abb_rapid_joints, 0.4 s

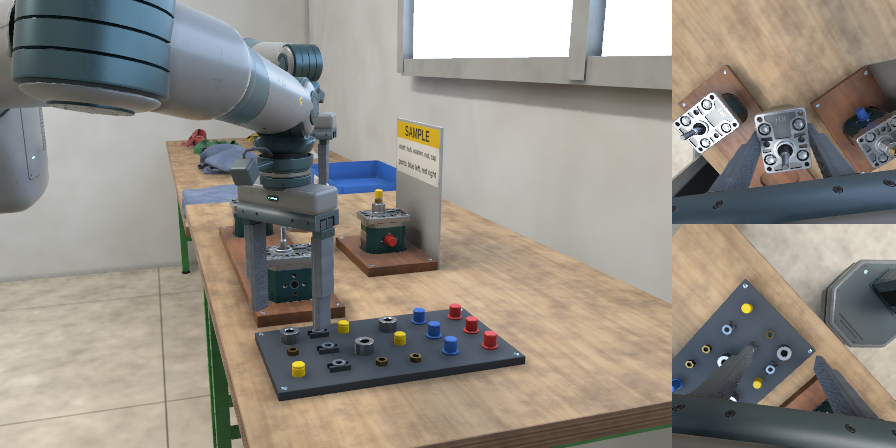R joints 102 66 -112 128 87 -78 24, 462 -344 56, 0 0 -100, -60 80 0, 95. L joints 94 30 -94 104 -88 87 -43, 586 111 104, 0 0 -100, 89 -46 0, 67. Torso joints 722. Base. Camera 310 -1114 368, 26 93 -25, 96 -27 -1
T_ROB_R: MoveAbsJ [102.2,65.9,-112.4,128.1,86.8,-77.8,24.4], vmax, fine, tool0;
T_ROB_R: g_MoveTo 94.7;
T_ROB_L: MoveAbsJ [93.7,30.0,-93.8,104.2,-87.7,87.4,-43.0], vmax, fine, tool0;
T_ROB_L: g_MoveTo 66.8;
Set_torso [722.3];
Set_base [0.0,0.0,0.0];

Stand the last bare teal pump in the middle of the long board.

T_ROB_R: MoveAbsJ [102.8,65.9,-112.8,128.2,87.1,-77.7,24.4], vmax, fine, tool0;
T_ROB_L: MoveAbsJ [94.7,26.2,-93.1,108.4,-86.4,87.7,-55.5], vmax, fine, tool0;
T_ROB_L: g_MoveTo 56.5;
Set_torso [720.6];
Set_base [0.0,-0.1,0.0];
